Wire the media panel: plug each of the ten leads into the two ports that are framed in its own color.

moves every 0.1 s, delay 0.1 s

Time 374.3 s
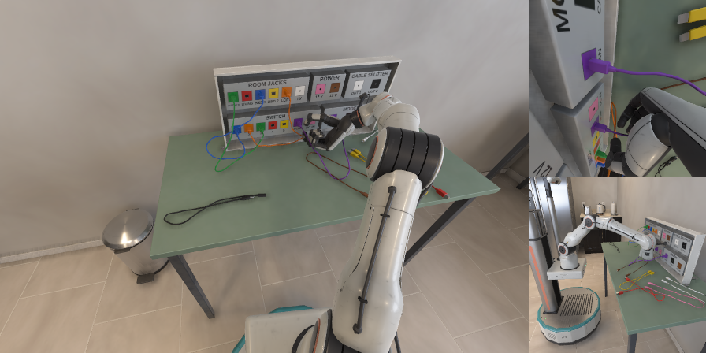C544 R537618437404500527500600500012t524543655i524591657m509562605r486557594l470556584e560558319

R509474462
R507476466
R506479470
R504482476
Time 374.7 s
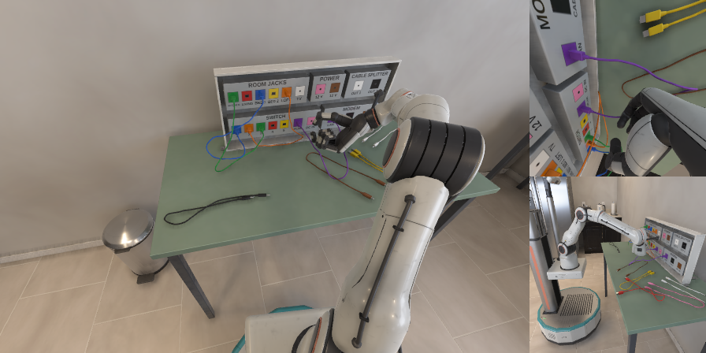C544 R542607422404500528500600500012t524543655i524591657m509562605r486557594l469555585e558548307

R504485480
R502492488
R500497496
hold
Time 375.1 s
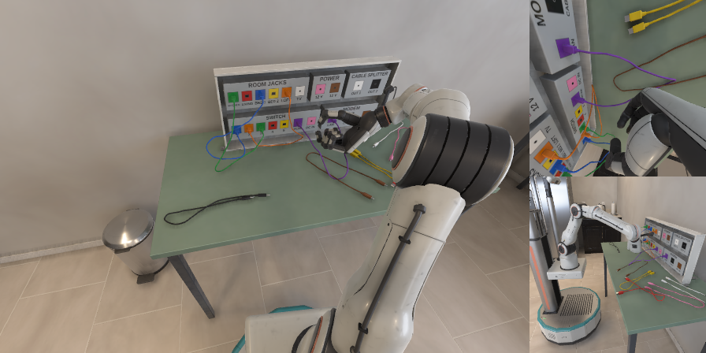C544 R543603415404500527501600500012t524543655i524591657m509562605r486557594l469555585e557545303

hold
R506499498501496497500
R512498497501492494500
R518498497502490491500
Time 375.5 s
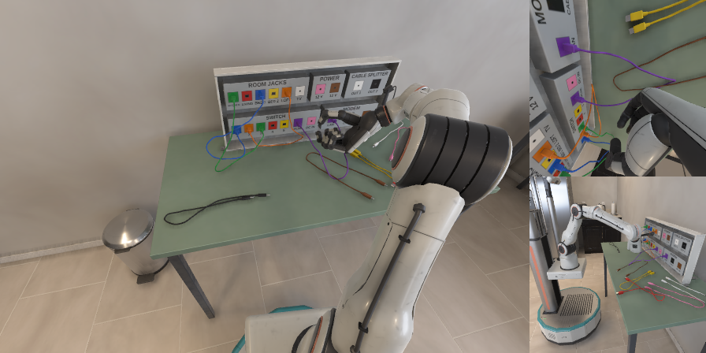C544 R544603415403502525502600501012t524543655i524591657m509562605r486557594l469555585e558546304

R521498496504488490500
R522498495505486489500
R522499495505485489500
R522500495506485489500
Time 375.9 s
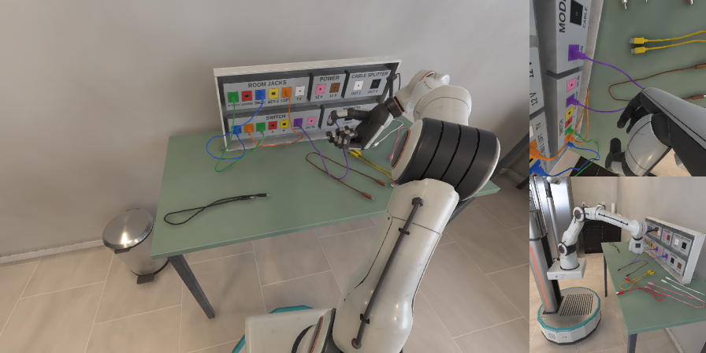C544 R554603412402518505519598509012t524543655i524591657m509562605r486557594l469555585e562552311

R522501495507486489500
R522500494507486490500
R521501494508485490500
R521502494508485491500
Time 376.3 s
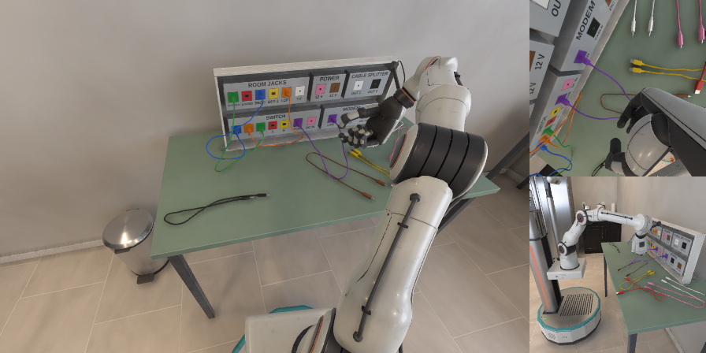C544 R564605409407534487531592523012t524543655i524591657m509562605r486557594l469555585e565556315

R521502494508486491500
R522503494509486491500
R521503494510486492500
R520504493510486493500
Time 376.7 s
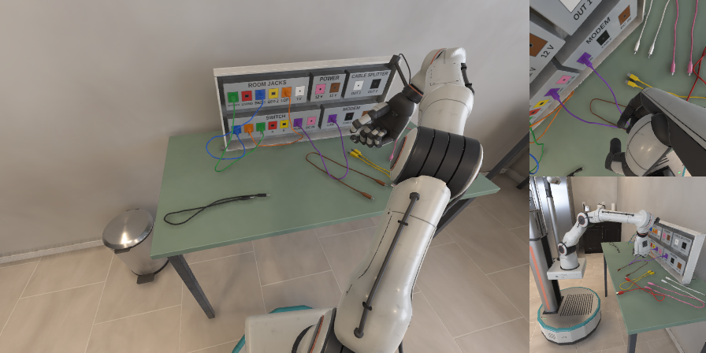C544 R575607406417549472535583543012t524543655i524591657m509562605r486557594l469555585e567558316

R520504493511486493500
R521505493511486493500
R521506492511486494500
R521506492512487495500
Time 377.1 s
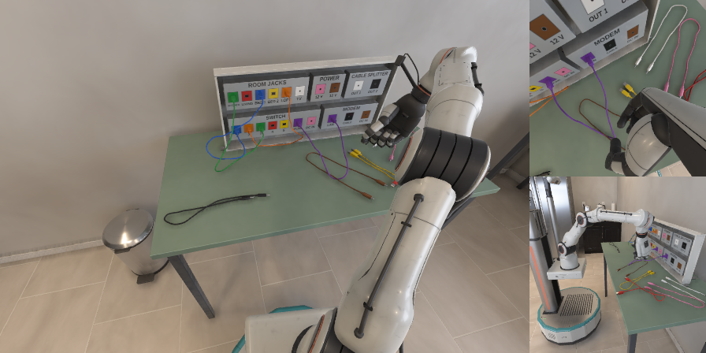C544 R585610403430562464531571563012t524543655i524591657m509562605r486557594l469555585e568557313

R521506492512487495500
R521507491512487495500
R520508491512486496500
R521508491513486497500
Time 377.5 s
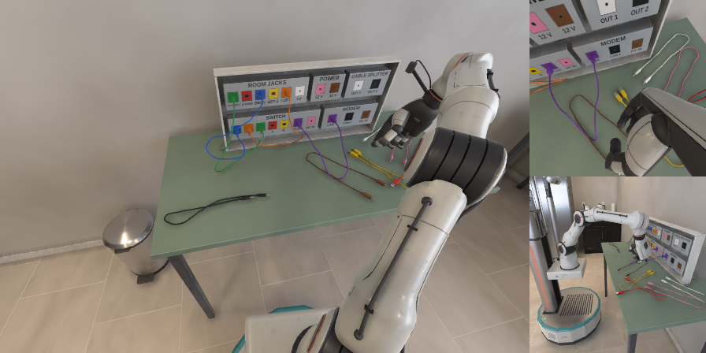C544 R595615400442573463520557580012t524543655i524591657m509562605r486557594l469555585e570555310

R522508492513487498500
R522509491513487498500
R522510491513486499500
R521511490513486500500
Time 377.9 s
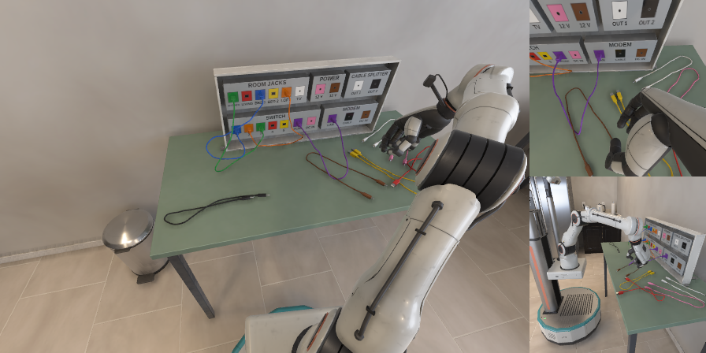C544 R605619397452581467503539592012t524543655i524591657m509562605r486557594l469555585e574555307

R522512491513487501500
R522512491512487501500
R522512491512487502500
R521512491512487503500
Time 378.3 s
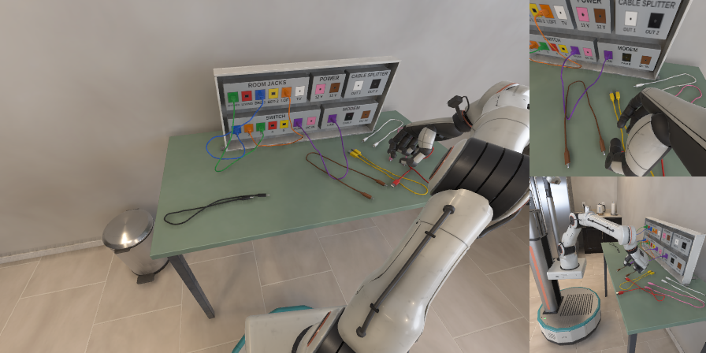C544 R616625394458587473483521596012t524543655i524591657m509562605r486557594l469555585e581559306

R520512491511488503500
R517511493509489503500
R514509494507491502500
R510507495505493502500
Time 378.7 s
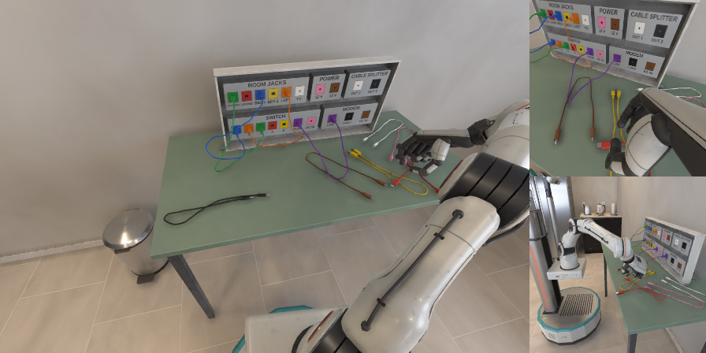C544 R624630391458588479465505594012t524543655i524591657m509562605r486557594l469555585e589568308

R508504495504495502500
R504503497
R501500499
R499499500500500500500
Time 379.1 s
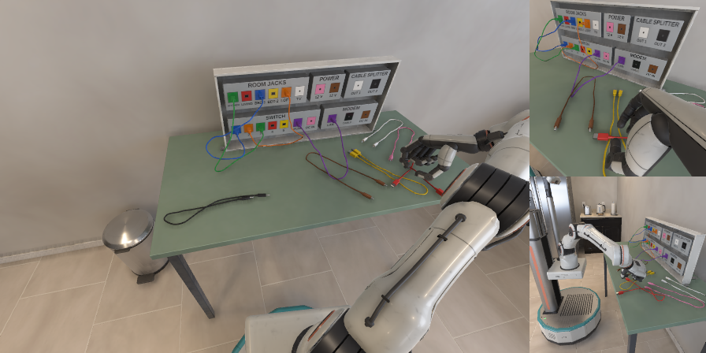C544 R627633390458589481459500591012t524543655i524591657m509562605r486557594l469555585e592571308

hold
R497500499500499500500
R490503498499497502500t500501500i500499500
R483508498498494504500
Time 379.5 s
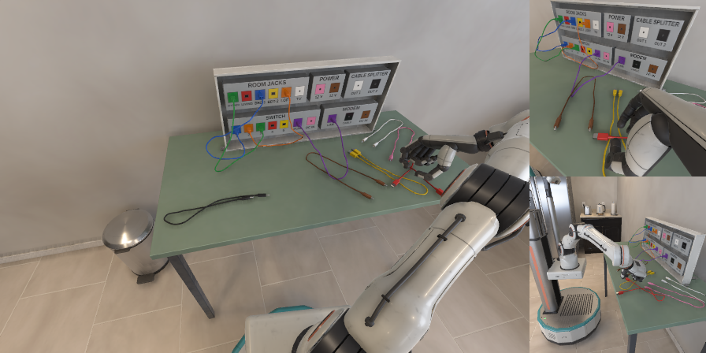C544 R626633390458588481458500591012t524543655i524591657m509562605r486557594l469555585e592572309

R479513498498493504500
R481516498498493504500
R487517498
R494518499499498501500
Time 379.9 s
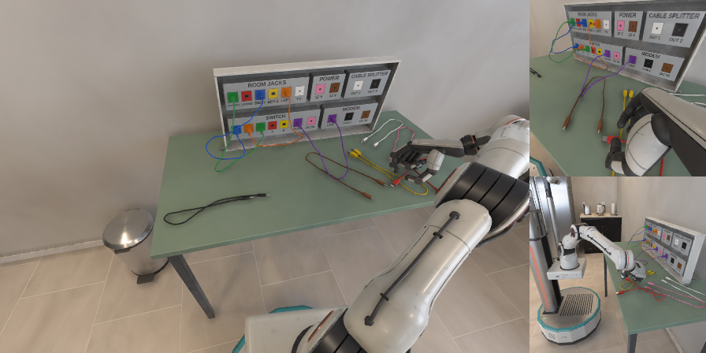C544 R618639389455585474450500586011t525544655i524590657m509562605r486557594l469555585e591574311

R498516499
R499514499
R499508499
hold
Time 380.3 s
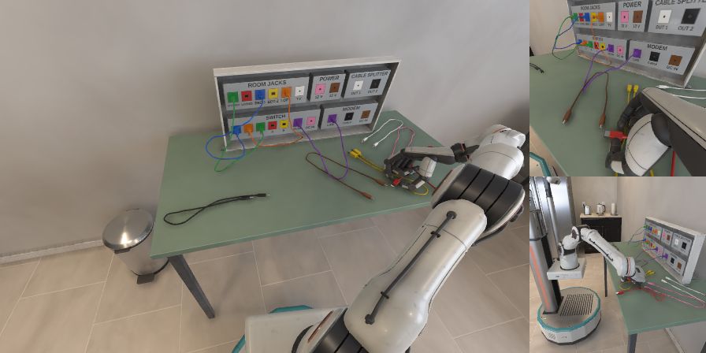C544 R618646389454585473449500586011t525544655i525590657m509562605r486557594l469555585e592575312

R499501499500500500500
hold
hold
R500501499
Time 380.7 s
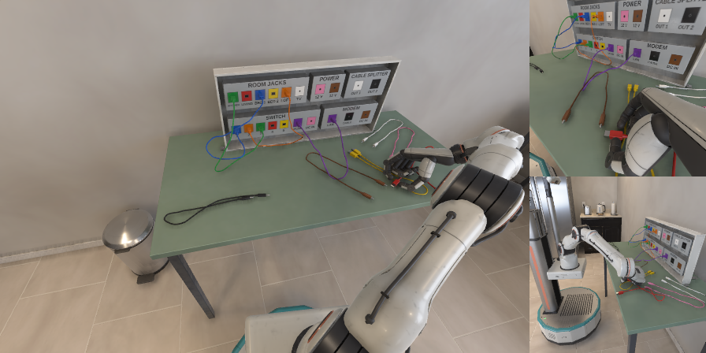C544 R618646389454585473449500586011t525544655i525590656m509562605r486557594l469555585e592575312

R501500500t499500500i500499500
R502500500
R501501500
hold
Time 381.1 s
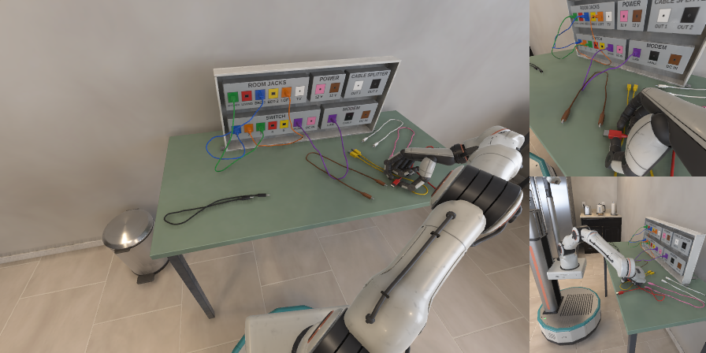C544 R618646390454585473449500586010t525544654i525589656m509562605r486557594l469555585e593576313

hold
Rt499502500i500497500
Rt499504500i500495500
hold
R500500499t499504500i500495500
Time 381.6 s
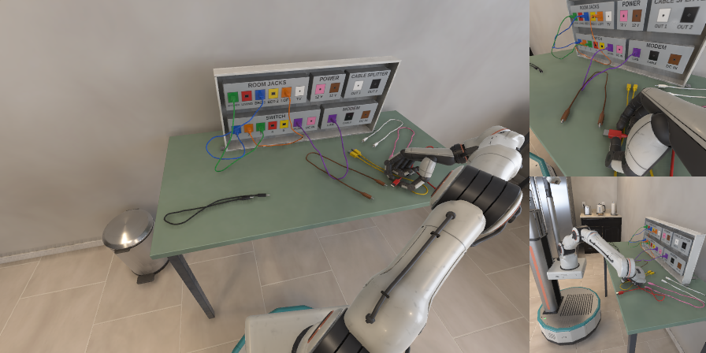C544 R618646390454585473449500586007t525546654i525586656m509562605r486557594l469555585e593576313

Ri500495500
Rt499503500
Rt499499500i500499500
Rt500512495i502488494m500500498r500500498l501501498
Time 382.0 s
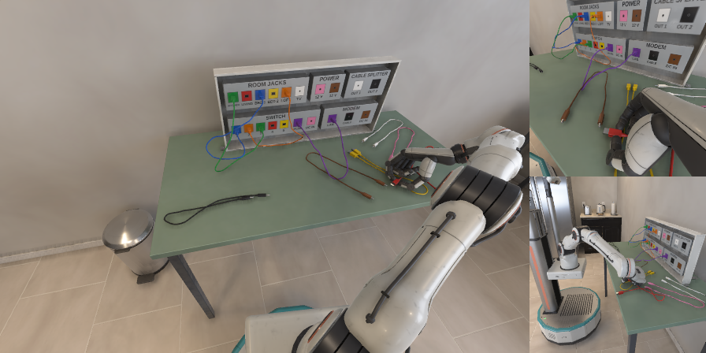C544 R618646390454585473449500586003t525548655i525582657m509562605r486557594l469555585e593577313

Rt502525487i505476485m500499495r500500496l501501496
Rt504534480i507469478r500500496
Rm500500495r500500496l501501496
Ri507469478m500500495r500500496l501501497
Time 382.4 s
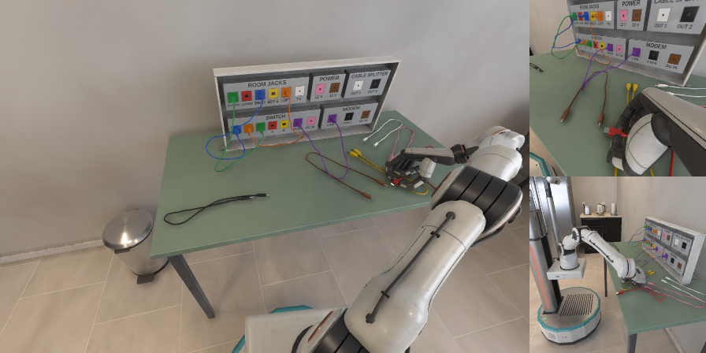C544 R618646390454585473449500586000t525551653i526581656m509561600r486557590l470556580e593577313

Rr500500496l501501497
R499497499m500500496r500501496l500501497
R499495499i507468478m500500496r500501496l500501497
R499491500t504531482i507469479m500500496r499501496l500501497
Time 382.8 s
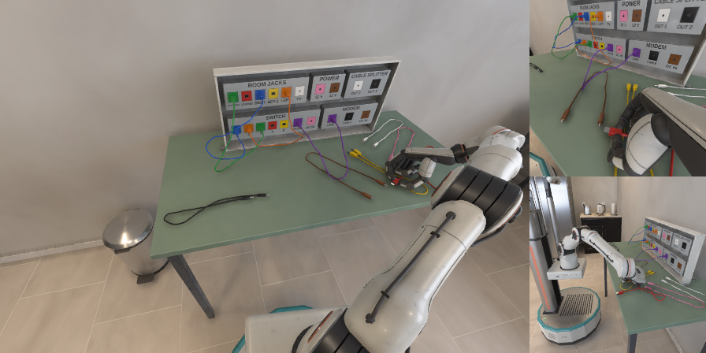C544 R618646389454585473449500586000t525552653i526581656m509561594r486558585l470558576e592576312

R499487500t504527485i506472482m500500496r499501496l500501497
R499483499t503523488i505476485m500501496r500501496l500501497
R499481499t502519490i504479488m500501496r500501496l500501497
R500480499t502515493i503483491m500501497r500501496l500501497
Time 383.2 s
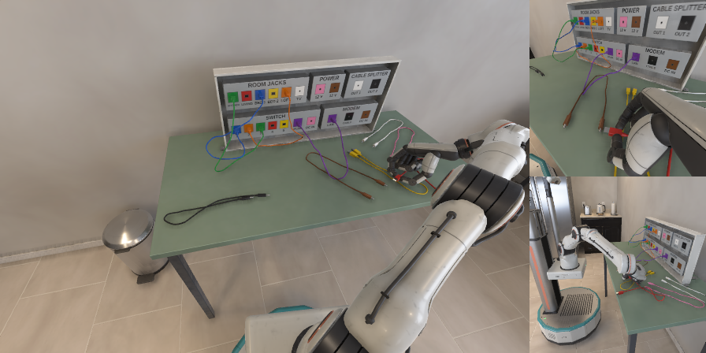C544 R618639390455585473449500586000t525551654i526581657m509562589r486559580l469559572e592575312

R500479499m500502498r499502498
R499482499
R499487499m500501501r499502500l500500501
R499493499
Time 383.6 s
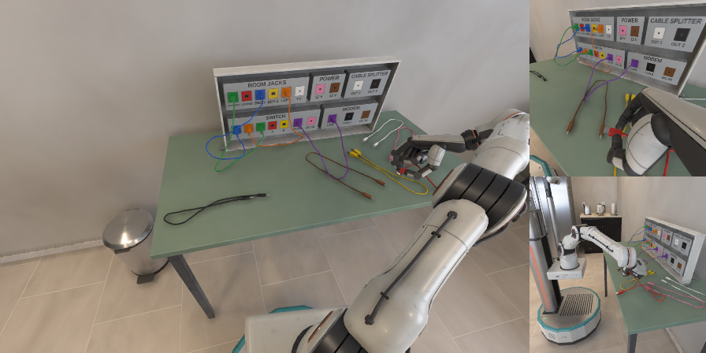C544 R618632390455585473449500586000t525551654i526581657m509564587r486561578l468560571e592574312

R499497499
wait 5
R498498499
hold
R499499499
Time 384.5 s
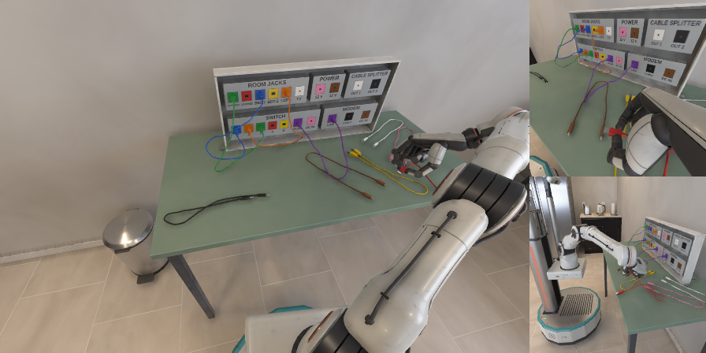C544 R618631390454585473449500586000t525551654i526581657m509564588r485561578l468560571e591574312

hold
R499498499500501500500
R493490498500505500500
R486482497501509499500
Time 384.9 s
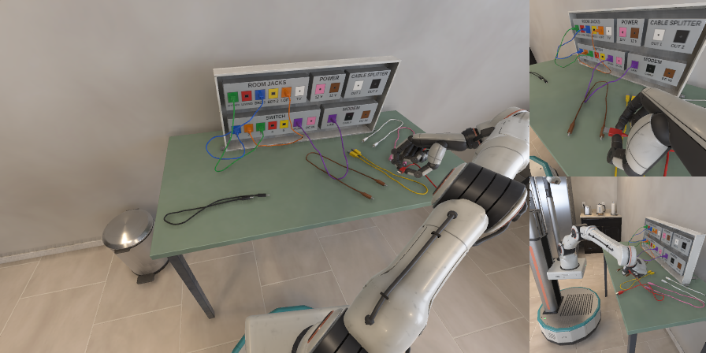C544 R618631390454585473450500587000t525551654i526581657m509564588r485561578l468560571e590571310

R479473496501513498500t502517492i504482490r500500501l501499501
R475469495501516498500t502521490i504479488m500500501
R473466495501518498500t503524488i504476485
R472464495501519498500t504527485i500473482
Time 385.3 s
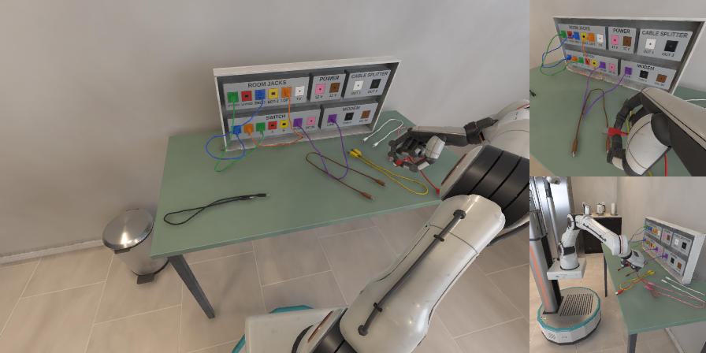C544 R609620389451585484469500595000t524551654i530580657m509564589r485561579l468559572e576551298

R471464496501518498500t505530483i504470480
R472465495500518498500t506533480i507468477
R472465495500519498500
R471464496500518498500
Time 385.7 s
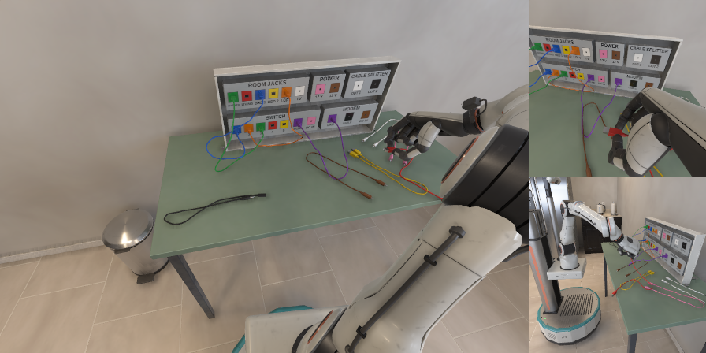C544 R597605388450587498497500600000t523552654i526581657m509564589r485561580l468559572e557537283

R470465496500518498500t507532480
R471466496500519498500
R470468496500518498500
R469474497500518499500
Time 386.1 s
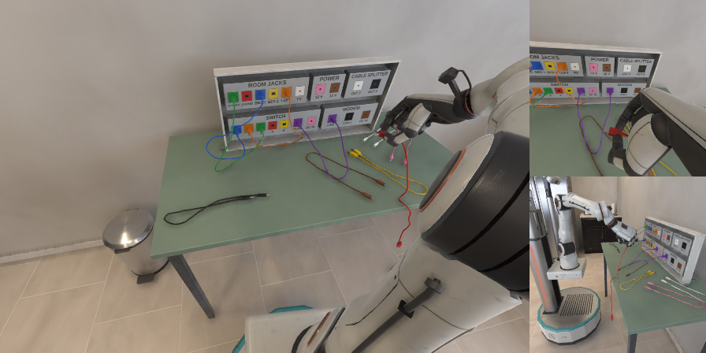C544 R584590387454588512526500597000t524552654i526581657m509564589r485561580l468559572e540532266

R465492500499518500500
R461509503499518501500
R462518504499517501500
R466519504500515501500
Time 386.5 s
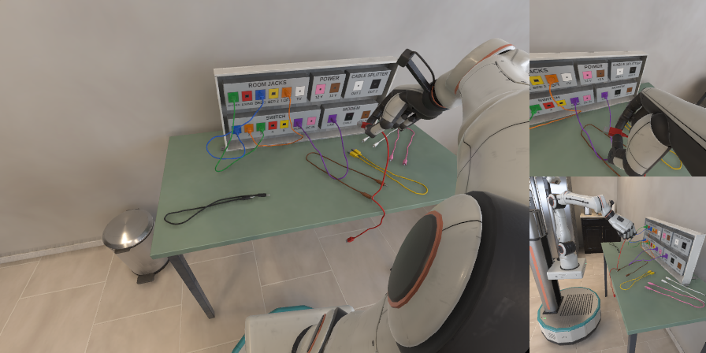C544 R569588388458588523551501586000t524552654i526581657m509564589r485561580l468559572e530532252

R468518504500515501500
R470517503500514501500
R471515503500513502500
R472515503500512502500
